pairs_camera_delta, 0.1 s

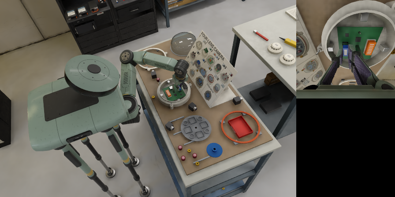R 205 -79 1575, 7 40 92, -93 36 -9, 13. Base. Camera 1312, -14 -59 -80

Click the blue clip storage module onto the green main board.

position x=-1 y=+1 z=+3 rotation rx=+0.3 ry=-0.2 rz=-0.1 grip=-13 | base forward=+0 left=+0 turn_left=+0.0
